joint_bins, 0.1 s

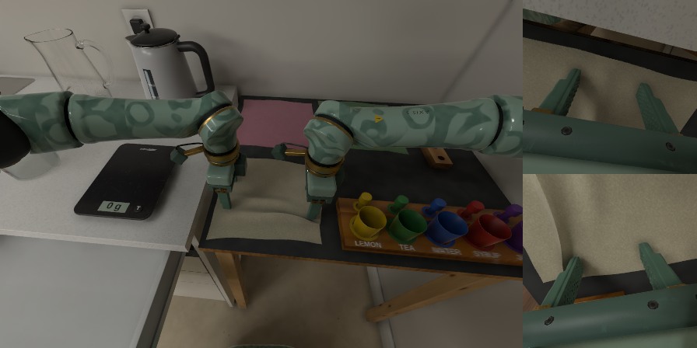R joints 97 32 -103 109 -124 93 -35, 444 -115 897, 1 0 -100, 100 -9 1, 70. L joints 95 24 -100 99 -123 95 131, 469 77 897, 0 0 -100, 100 -9 0, 69. Torso joints 303. Base. Head 0 50. Camera 157 0 1334, 64 0 -77, 0 -100 0

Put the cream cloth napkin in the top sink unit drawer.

128 128 128 128 128 128 128 161 128 128 128 128 128 128 128 161 128 128 128 128 128 128
